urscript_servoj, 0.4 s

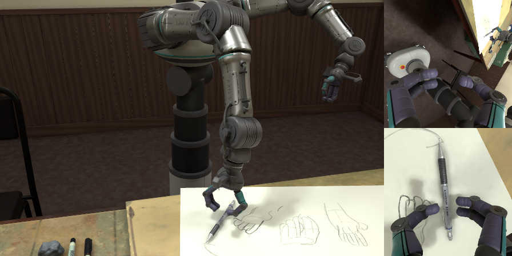R joints 106 16 -20 80 1 -24 154, 331 -388 31, -6 -25 -97, -99 -8 9, 19, tips 0 -16 84, 8 14 85, -8 14 85. L joints 110 20 21 69 17 -61 61, 390 111 140, -17 -69 -71, -12 -70 71, 24, tips 0 18 84, 8 -17 85, -8 -17 85. Torso joints 306. Camera 602 -916 484, -50 76 -41, 84 55 0
servoj([1.8505, 0.2739, -0.3503, 1.3960, 0.0140, -0.4255, 2.6828]) # right
rq_move(197) # right
set_thumb([0.000, -0.016, 0.084]) # right
set_index([0.008, 0.014, 0.085]) # right
set_middle([-0.008, 0.014, 0.085]) # right
servoj([1.9218, 0.3556, 0.3623, 1.2093, 0.2941, -1.0726, 1.0659]) # left
rq_move(182) # left
set_thumb([0.000, 0.018, 0.084]) # left
set_index([0.008, -0.017, 0.085]) # left
set_middle([-0.008, -0.017, 0.085]) # left
set_torso([0.306])

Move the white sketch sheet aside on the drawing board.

servoj([1.7671, 0.2832, -0.3295, 1.3265, 0.0287, -0.4157, 2.6863]) # right
servoj([1.9212, 0.3548, 0.3627, 1.2080, 0.2943, -1.0729, 1.0666]) # left
rq_move(181) # left
set_thumb([0.000, 0.019, 0.084]) # left
